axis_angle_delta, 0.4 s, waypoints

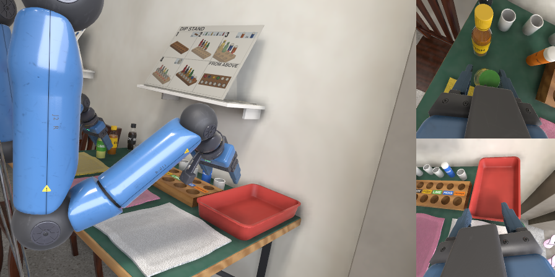R 484 -256 159, 74 20 -64, 26 -97 0, 70. L 525 419 59, 59 16 -79, 26 -97 0, 58. Base. Camera -108 -700 384, 74 64 -19, 67 -73 15

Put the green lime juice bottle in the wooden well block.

right position: 0.0 0.0 0.0; rotation: -0.34 0.36 -0.87 0.4
left position: 0.0 0.0 0.0; rotation: -0.10 0.99 0.03 0.1; gripper: 4.8
base: 0.0 0.0 0.0
